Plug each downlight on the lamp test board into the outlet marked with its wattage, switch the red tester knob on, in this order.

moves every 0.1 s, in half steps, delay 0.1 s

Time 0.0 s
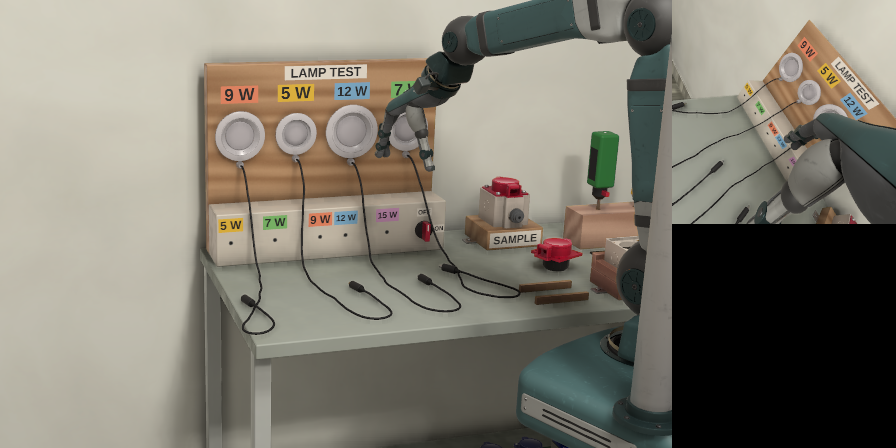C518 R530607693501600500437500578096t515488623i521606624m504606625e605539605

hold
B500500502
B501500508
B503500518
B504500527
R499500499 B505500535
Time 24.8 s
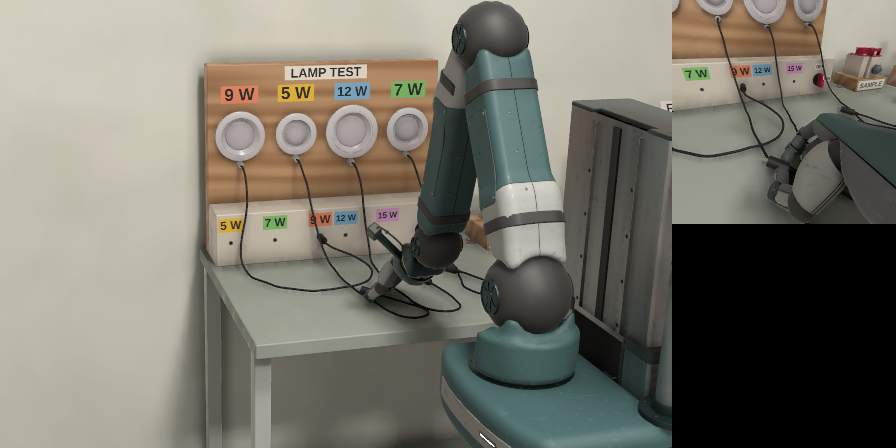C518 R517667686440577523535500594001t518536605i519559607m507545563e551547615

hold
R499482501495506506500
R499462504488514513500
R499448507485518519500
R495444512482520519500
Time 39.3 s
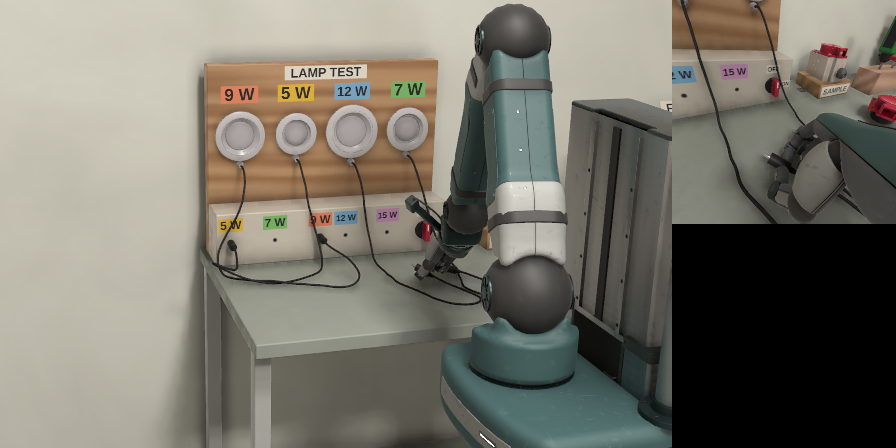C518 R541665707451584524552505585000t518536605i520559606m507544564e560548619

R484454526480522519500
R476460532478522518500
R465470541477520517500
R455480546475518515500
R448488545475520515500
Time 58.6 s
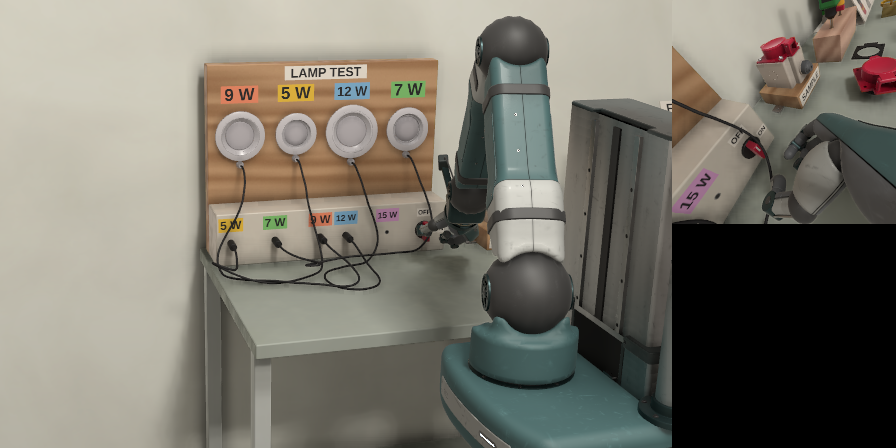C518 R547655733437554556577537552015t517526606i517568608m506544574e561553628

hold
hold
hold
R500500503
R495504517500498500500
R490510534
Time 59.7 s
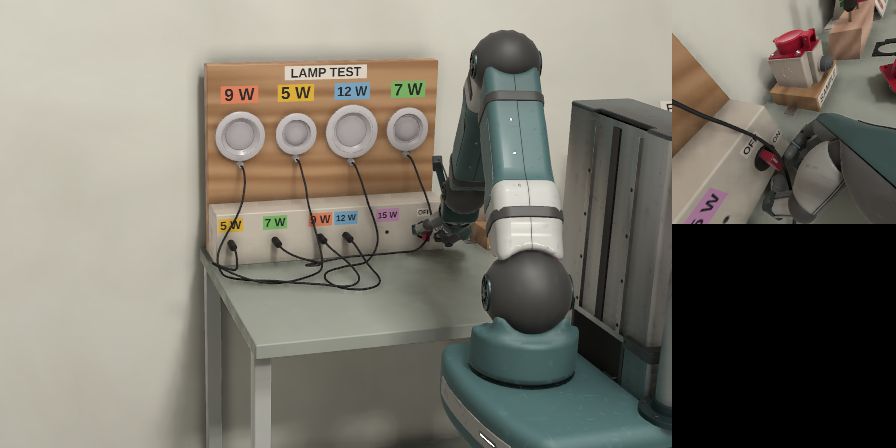C518 R545658744436554555577537553015t517526606i517568608m506544574e560559636

hold
hold
hold
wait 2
R499502501490502502500t501505500i501495500
R497504503478504504500
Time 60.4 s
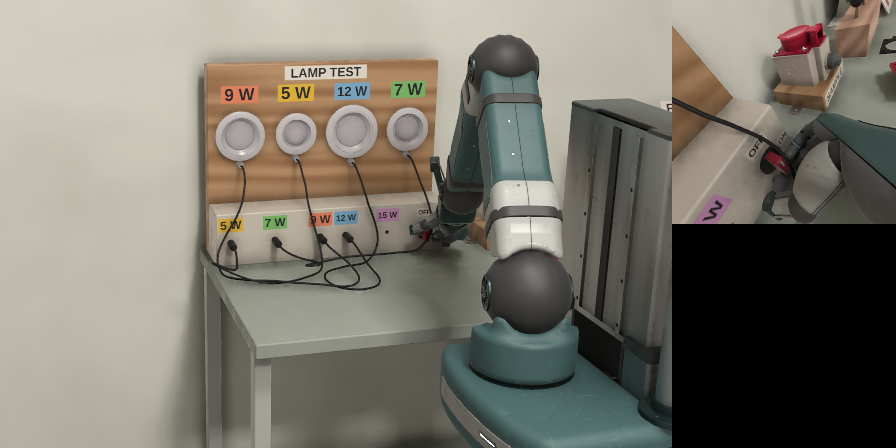C518 R544659747436553555577537553015t517526606i517568608m506544574e560561638

R494504503472506507500i500495500
R493502502472510510500t500502500
R492502500479516514500i500499500
R490502499488520516500t500498500i501497499
R490500499494524519500t500501499i501494498m500500498
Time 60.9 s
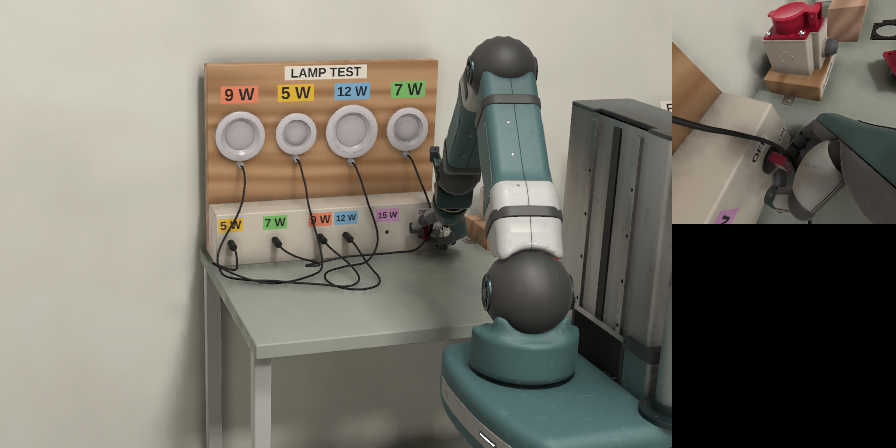C518 R543660747436559549577552537007t518532606i517564608m506544574e559561639

R490498499494524521500t500502498i501492497m500500497
R487496499492526520500t500503498m500500497
R487494499491526519500t500503499i501492497m500500497
R492494500491526519500t500499502i500501500m500500502
R494494500495524517500m500500502
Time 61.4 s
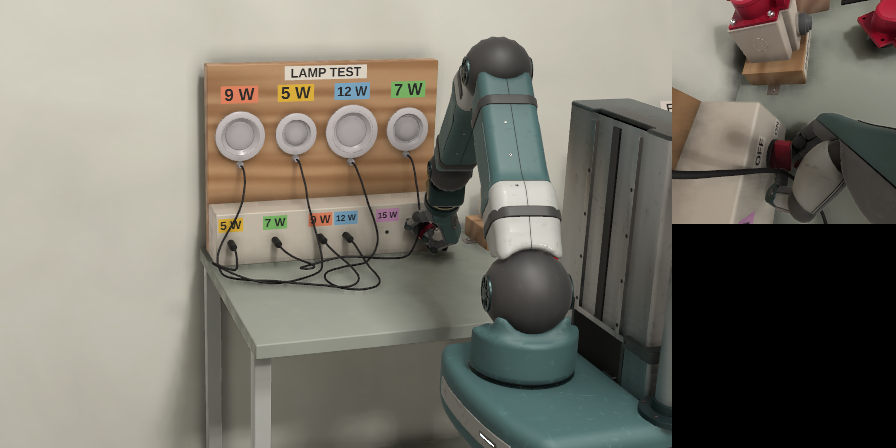C518 R541660747438553558573566518004t518533604i518560607m506544571e558561639

R494494497508516512500i500504501
R493496496517506508500m500500502
R496496496514502505500i499500500
Ri500499500
Ri500499500
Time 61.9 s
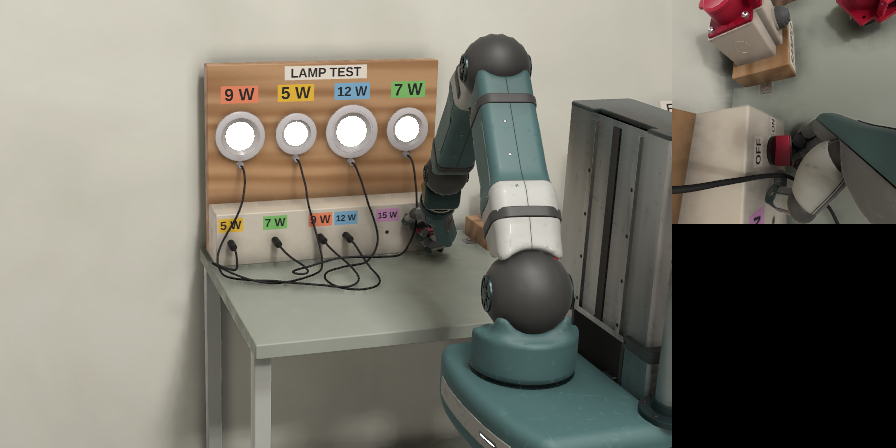C518 R539658747441542569566574512006t518532607i518563608m506543574e557560637

hold
hold
R501498490t499489500i499511499
R502498480500500500500t498485501i498519499
R505496474t497487500i498515499
R506496473t499493500i499506500
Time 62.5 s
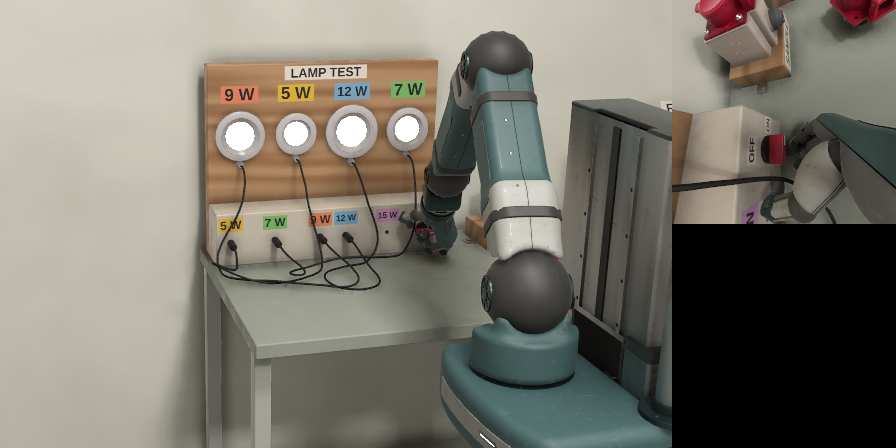C518 R539658744441542569566574512025t516520607i516576608m507543574e557559636

R507496466
R508494459i500499500
R512482449500502500500i500499500
R517468440
R523450434500502500500
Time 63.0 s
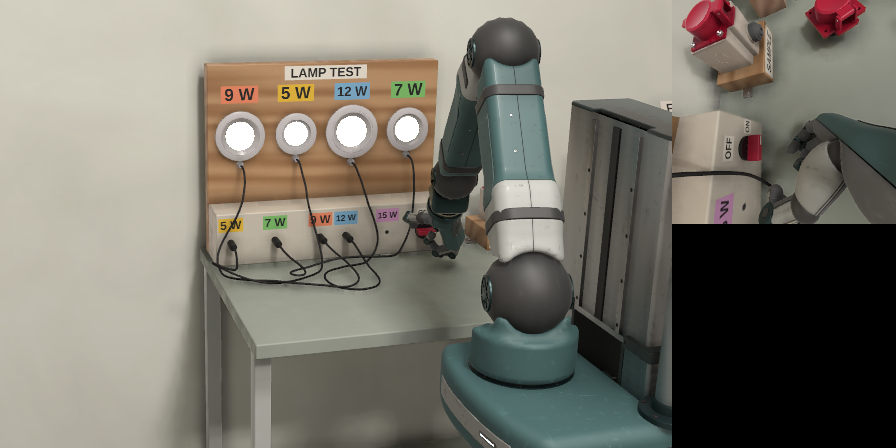C518 R542655734442541570566574511030t516516607i516578607m506543574e558554629

R526438434500504500500
R520444445
R514458461
R508480480
hold
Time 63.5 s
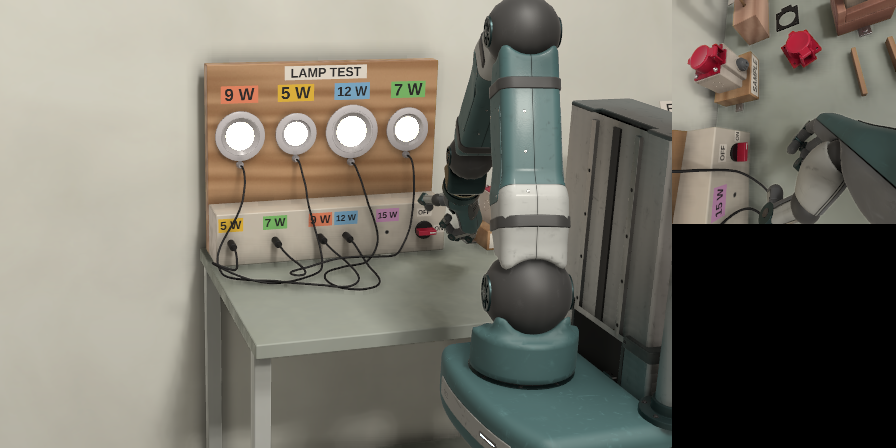C518 R547642720443541571567574510030t516516607i516578607m506543574e561544611

R500500500
R500500503500500500500
hold
R500500500
hold
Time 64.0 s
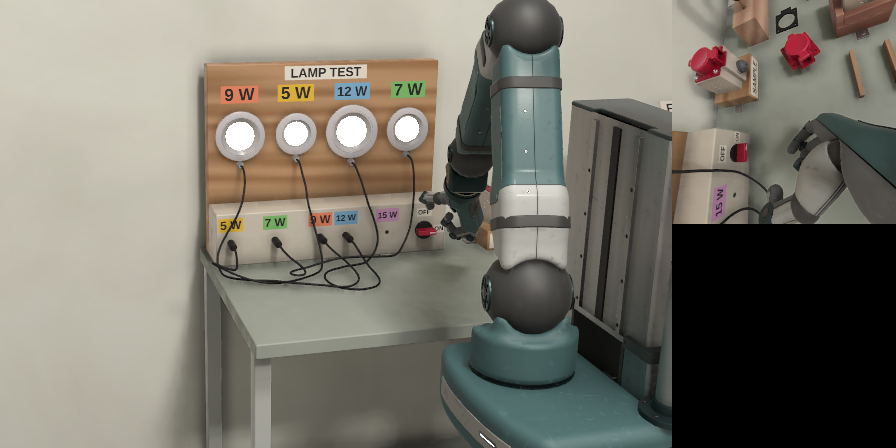C518 R547642720443541571567574510030t516516607i516578607m506543574e561544610

hold
hold
hold
hold
hold
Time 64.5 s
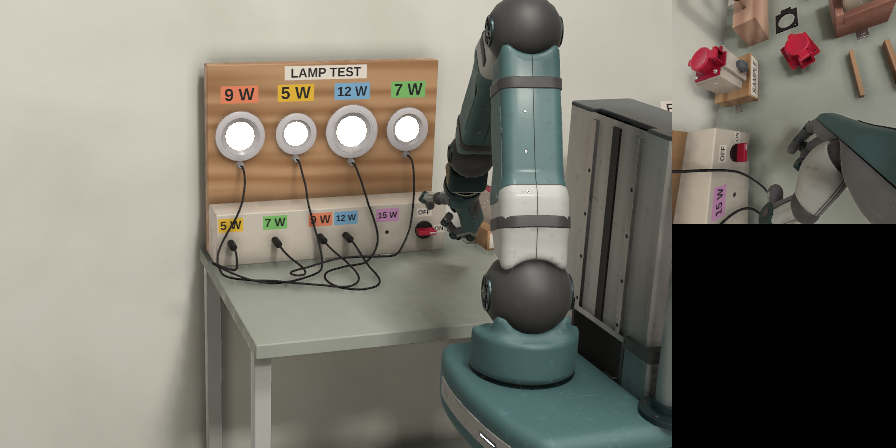C518 R547642720443541571567574510030t516516607i516578607m506543574e561544609

done
